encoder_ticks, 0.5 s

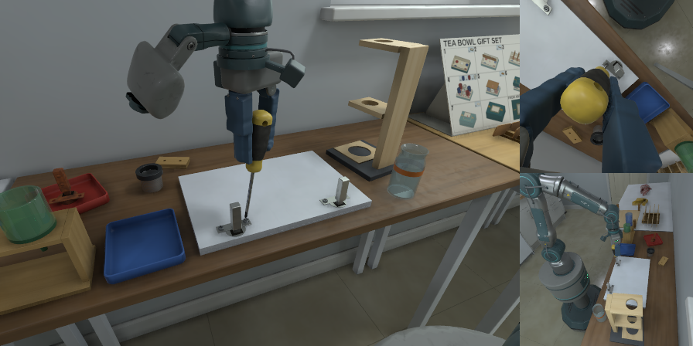R joints -4 6 119 0 54 -14, 443 27 165, 0 0 -100, -31 95 0, 30. Torso joints 55. Base. Camera 88 210 378, 73 -43 -53, -50 -86 1
2005,2120,3406,2047,2665,1889,30,55,0,0,2048

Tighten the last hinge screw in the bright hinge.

2009,2123,3402,2051,2666,1143,20,55,0,0,2048
